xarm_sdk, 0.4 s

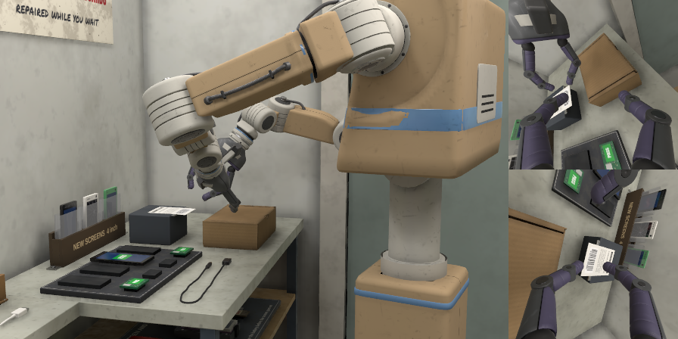R 562 -76 132, 48 43 -76, 66 39 64, 29, tips 0 -23 146, 0 23 147. L 461 -8 138, 34 -76 -56, -84 2 -54, 78, tips 0 48 146, 0 -47 147. Base. Camera -313 1180 398, 49 -86 -14, -87 -50 0
right.set_servo_cartesian([562.2, -75.8, 131.8, 140.0, -5.9, 125.2])
right.set_gripper_position(195)
right.move_thumb(0.0, -22.9, 145.9)
right.move_index(0.0, 22.7, 146.6)
left.set_servo_cartesian([460.7, -7.7, 138.1, -135.9, -39.3, -123.1])
left.set_gripper_position(523)
left.move_thumb(0.0, 47.5, 146.1)
left.move_index(0.0, -46.6, 146.5)
base.move(0.0, 0.0, 0.0)

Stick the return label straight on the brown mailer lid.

right.set_servo_cartesian([585.2, -70.9, 118.3, 141.9, -15.7, 117.9])
right.set_gripper_position(197)
right.move_thumb(0.0, -23.1, 146.0)
right.move_index(0.0, 22.4, 146.4)
left.set_servo_cartesian([435.2, -9.1, 138.8, -144.3, -54.6, -110.9])
left.set_gripper_position(524)
left.move_thumb(0.0, 47.7, 146.1)
left.move_index(0.0, -46.7, 146.5)
base.move(0.1, -0.1, 0.0)
